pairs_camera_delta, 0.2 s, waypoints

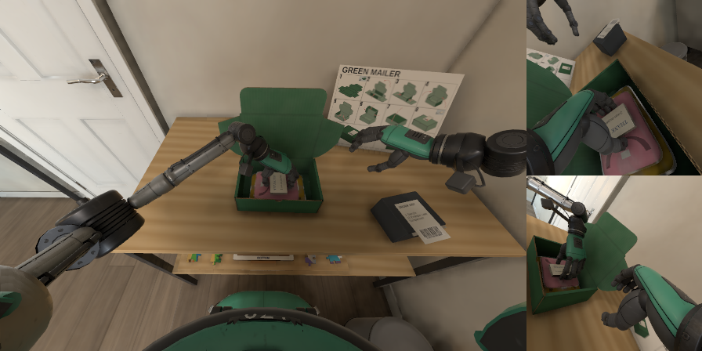R 265 -47 464, -29 32 90, -60 -79 9, 53, tips 15 13 124, 21 81 126, 4 81 126, -12 82 121, -27 84 110. L 48 28 583, 0 63 78, -100 -3 2, 62, tips 15 -11 124, 21 -88 126, 4 -87 125, -13 -87 122, -28 -85 109. Base. Head 1 45. Camera 517, 0 -63 -78

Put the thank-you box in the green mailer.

R: position x=+0 y=+0 z=+0 grip=-1 thumb thumb_x=+0 thumb_y=+0 thumb_z=+0 ring ring_x=+0 ring_y=+0 ring_z=+0 little little_x=+0 little_y=+0 little_z=+0 | L: position x=+0 y=+0 z=+1 rotation rx=+0.0 ry=-0.1 rz=+0.1 grip=+12 thumb thumb_x=+0 thumb_y=+5 thumb_z=+0 index index_x=+0 index_y=-6 index_z=+0 middle middle_x=+0 middle_y=-7 middle_z=+0 ring ring_x=+0 ring_y=-2 ring_z=+0 little little_x=+0 little_y=-4 little_z=+0 | base forward=+0 left=+0 turn_left=+0.0 | head pan=-0.1 tilt=+0.0
